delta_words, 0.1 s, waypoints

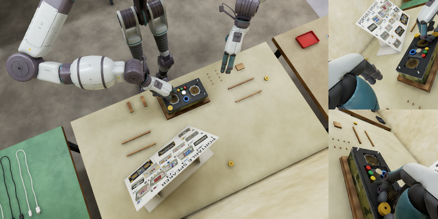R -16 1111 437, 5 100 -3, 93 -6 -36, 2, tips 12 41 133, 37 73 136, 9 55 90. L 287 993 587, 1 100 0, 19 0 98, 119, tips 21 14 152, 29 -129 154, 6 -130 155. Base. Camera 1185, -1 95 31, 100 1 0

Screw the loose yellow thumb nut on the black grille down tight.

R right 0 tipleft 1 close 2t512500498i491500498m500500500 L right 0 tipaway 0t500500500i500500500m500500500 B500500500
